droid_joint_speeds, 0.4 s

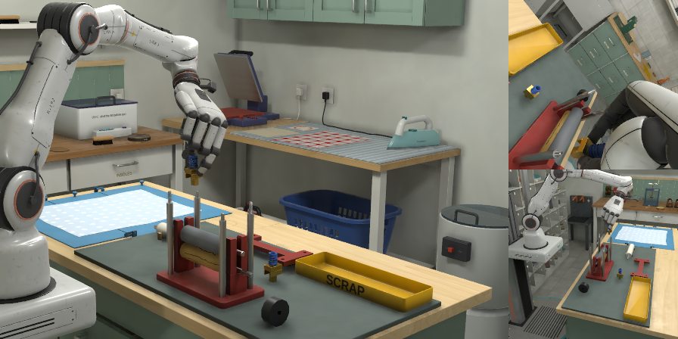R joints -20 27 78 -76 129 59, 569 74 278, -31 0 -95, 0 -100 0, 8, tips 22 45 176, 22 86 178, 10 63 90, -14 60 80, -31 59 73. Torso joints 578. Base. Camera -561 -1324 660, 67 71 -21, 73 -68 1

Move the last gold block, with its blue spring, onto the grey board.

[0.20, 0.70, -0.97, -0.33, 0.35, -0.57, 1.00, 0.000, 0.000, 0.000, 0.000, 0.000, 0.000, 0.000, 0.000, 0.000, 0.000, 0.000, 0.000, 0.000, 0.000, 0.000, 0.000, 0.000, 0.000, 0.000]
